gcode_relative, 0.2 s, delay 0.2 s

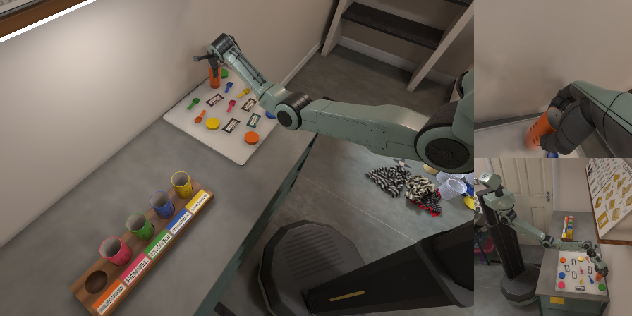R 868 296 102, 17 -3 -98, 97 -14 18, 51, tips 19 19 149, 31 89 150, 8 89 150, -13 48 78. Base. Camera -76 526 822, 52 -20 -83, -31 -95 4

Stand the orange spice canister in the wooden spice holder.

G91 G1 X-4.0 Y3.0 Z8.7 A0.0 B0.0 C0.0 S34.9
M100 (index) 0.0 -1.1 -0.2
M100 (middle) 0.1 -2.5 -0.2
M100 (ring) 0.0 0.0 -1.8
